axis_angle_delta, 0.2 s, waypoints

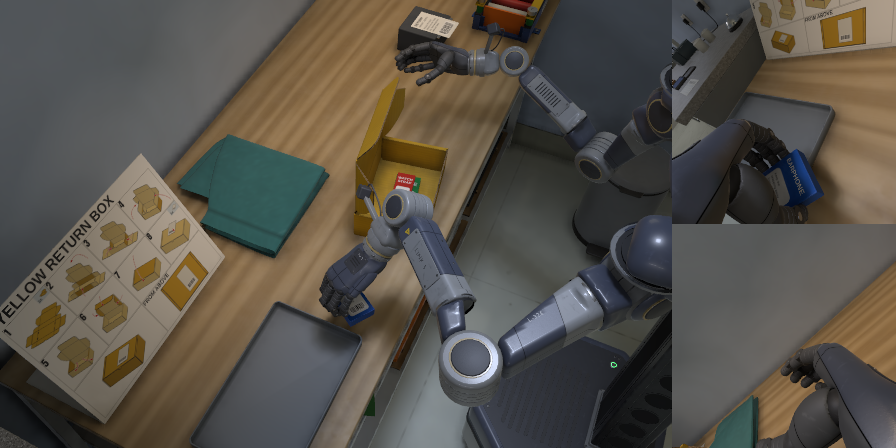R 646 -271 991, 57 80 -18, 81 -58 0, 75, tips 15 2 125, 21 92 126, 4 91 125, -12 92 122, -27 90 109. L 542 297 902, 0 0 -100, -57 -82 -1, 50, tips 16 -12 124, 21 -77 125, 4 -77 125, -13 -76 121, -27 -72 109. Base. Camera 250 909 2008, 28 -54 -79, -90 -44 -1

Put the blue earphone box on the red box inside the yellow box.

right position: 0.0 0.0 0.0; rotation: 0.91 0.39 -0.18 0.1; gripper: 7.5; thumb: 0.0 0.0 0.0; index: 0.0 0.0 0.0; middle: 0.0 -0.1 0.0; ring: 0.0 0.0 0.0; little: -0.1 0.3 -0.1
left position: -1.2 -5.2 0.1; rotation: -0.01 0.04 -1.00 7.3; gripper: 3.5; thumb: 0.0 -1.5 -0.2; index: 0.0 0.8 -0.1; middle: 0.0 0.5 -0.1; ring: 0.0 0.2 0.0; little: 0.0 0.0 0.0
base: 0.0 0.0 0.0
